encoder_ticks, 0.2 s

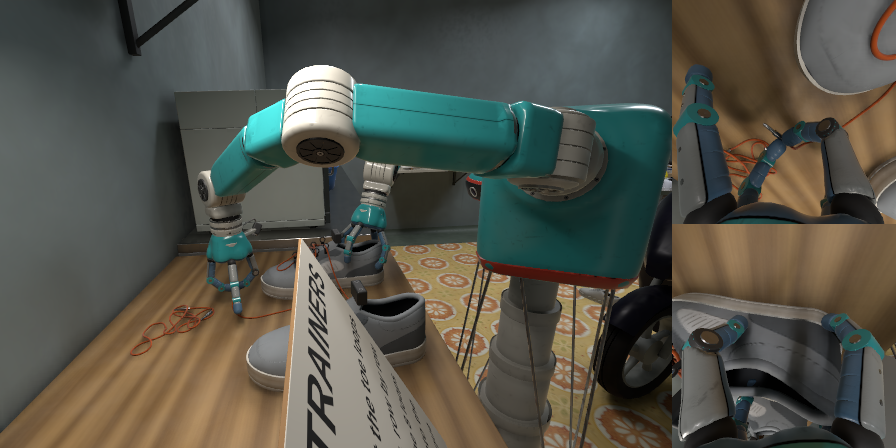R joints 92 8 -82 86 80 -58 -73, 369 172 54, 9 39 -92, -99 16 -3, 91, tips 0 -57 123, 59 0 123, 0 48 123, -54 0 123. L joints 93 57 -112 69 -64 64 -112, 561 380 36, 0 1 -100, -68 -73 -1, 0, tips 0 7 110, 89 0 114, 0 -7 111, -89 0 115. Torso joints 456. Base. Camera 100 817 364, 43 -85 -30, -89 -45 -3
3095,2138,1111,3024,2958,1386,1222,91,0,-57,123,59,0,123,0,48,123,-54,0,123,3109,2698,770,2830,1318,2778,772,0,0,7,110,89,0,114,0,-7,111,-89,0,115,456,0,0,2048

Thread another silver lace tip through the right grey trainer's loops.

3093,2139,1113,3022,2963,1387,1219,77,-1,-21,117,18,-14,117,-8,15,115,-6,-12,109,3109,2697,770,2830,1318,2779,772,0,0,-1,104,87,0,116,0,5,102,-91,0,113,456,0,0,2048
